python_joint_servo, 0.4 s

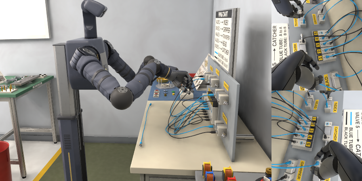R joints 58 44 -61 122 21 -73 -3, 586 -154 247, 66 -41 -63, 56 83 4, 8, tips 15 30 124, 15 63 126, 6 44 73, -10 40 65, -22 40 59. L joints 33 27 -40 129 6 -84 -20, 544 132 225, 64 43 -63, -59 81 -4, 8, tips 15 -30 124, 15 -63 126, 6 -44 74, -10 -39 64, -22 -39 58. Torso joints 770. Base. Camera 473 -1475 604, -12 96 -26, 99 11 -3
right.servo_j([1.009, 0.762, -1.062, 2.132, 0.365, -1.269, -0.044])
right.gripper.move(0.008)
right.move_thumb(0.015, 0.030, 0.124)
right.move_index(0.015, 0.063, 0.126)
right.move_middle(0.006, 0.044, 0.073)
right.move_ring(-0.010, 0.040, 0.065)
right.move_little(-0.022, 0.040, 0.059)
left.servo_j([0.581, 0.477, -0.698, 2.243, 0.107, -1.474, -0.342])
left.gripper.move(0.008)
left.move_thumb(0.015, -0.030, 0.124)
left.move_index(0.015, -0.063, 0.126)
left.move_middle(0.006, -0.044, 0.074)
left.move_ring(-0.010, -0.039, 0.064)
left.move_little(-0.022, -0.039, 0.058)
torso.move(0.770)
base.move(0.000, 0.000, 0.000)

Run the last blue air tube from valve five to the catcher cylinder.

right.servo_j([0.838, 0.768, -1.152, 2.334, 0.031, -1.617, 0.239])
right.move_thumb(0.015, 0.029, 0.124)
right.move_middle(0.006, 0.043, 0.074)
right.move_ring(-0.010, 0.040, 0.066)
right.move_little(-0.021, 0.039, 0.060)
left.servo_j([0.327, 0.597, -0.670, 2.369, -0.154, -1.521, -0.153])
left.move_thumb(0.015, -0.031, 0.125)
left.move_index(0.016, -0.063, 0.126)
left.move_ring(-0.010, -0.040, 0.066)
left.move_little(-0.021, -0.039, 0.059)
